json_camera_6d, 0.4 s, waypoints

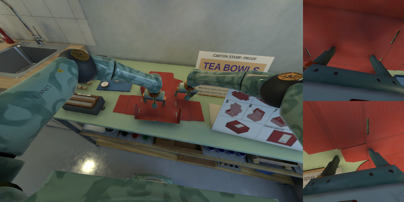R 217 -39 700, -3 38 92, -99 -11 2, 90. L 19 12 660, 4 47 88, -98 -17 13, 107. Base. Head 6 52. Camera 541, 0 -62 -78
{"right": {"position": [0.217, -0.039, 0.700], "rotation": [-0.113, 0.916, -0.384, -0.993, -0.114, 0.020], "gripper": 0.090}, "left": {"position": [0.019, 0.012, 0.660], "rotation": [-0.213, 0.865, -0.454, -0.976, -0.170, 0.134], "gripper": 0.107}, "base": [0.000, 0.000, 0.000], "head": [0.100, 0.901]}

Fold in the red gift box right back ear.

{"right": {"position": [0.210, -0.040, 0.705], "rotation": [-0.114, 0.915, -0.387, -0.993, -0.118, 0.014], "gripper": 0.090}, "left": {"position": [0.020, 0.020, 0.668], "rotation": [-0.213, 0.861, -0.461, -0.976, -0.169, 0.136], "gripper": 0.108}, "base": [0.000, 0.000, 0.000], "head": [0.098, 0.901]}
